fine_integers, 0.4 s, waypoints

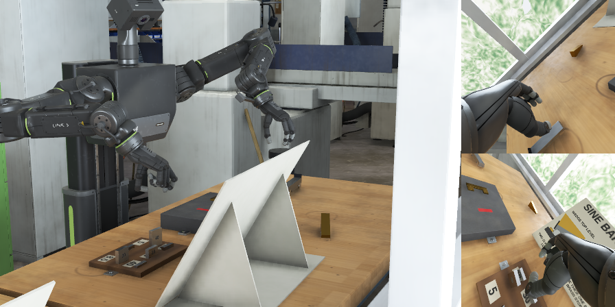R 482 -382 136, 0 1 -100, 82 57 0, 19, tips 14 18 90, 14 61 91, 5 37 62, -8 34 55, -18 33 50. L 474 172 174, 0 0 -100, -99 -10 0, 38, tips 13 -16 104, 18 -66 106, 3 -69 105, -10 -69 102, -23 -69 92. Base. Camera 1479 -1513 525, -56 81 -19, 82 57 -1
48248,-38174,13579,-14468,-27810,-78,1872,1355,1756,9036,1387,6113,9126,525,3664,6191,-804,3375,5490,-1795,3299,4963,47432,17214,17448,23309,-21007,30,3835,1300,-1623,10426,1759,-6584,10567,344,-6852,10533,-1042,-6855,10222,-2307,-6944,9213,0,0,0

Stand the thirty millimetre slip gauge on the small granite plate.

51139,-44985,11622,-18748,-25199,36,1462,1431,2164,8957,1484,5517,8993,524,3661,6205,-805,3425,5492,-1803,3303,4982,47614,24974,9571,24183,-20001,35,4399,1226,-1051,10442,1759,-6789,10564,340,-6813,10530,-1045,-6828,10221,-2311,-6945,9210,-1,-1,0
